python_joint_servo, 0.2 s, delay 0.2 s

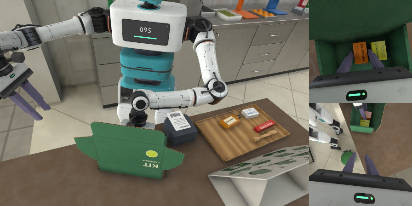R joints 78 51 -57 76 -83 105 -62, 518 -300 1026, -4 36 -93, 100 -2 -5, 37. L joints 64 16 -80 90 -134 86 71, 521 31 822, 33 0 -94, -1 -100 -1, 58. Torso joints 372. Base. Camera 924 121 1502, -74 -5 -67, -13 99 6
right.servo_j([1.363, 0.886, -0.990, 1.322, -1.447, 1.826, -1.076])
right.gripper.move(0.037)
left.servo_j([1.113, 0.287, -1.405, 1.579, -2.331, 1.493, 1.242])
left.gripper.move(0.058)
torso.move(0.372)
base.move(0.000, 0.000, 0.000)

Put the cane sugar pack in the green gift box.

right.servo_j([1.364, 0.885, -0.990, 1.321, -1.448, 1.827, -1.076])
left.servo_j([1.208, 0.321, -1.321, 1.704, -2.231, 1.655, 1.289])
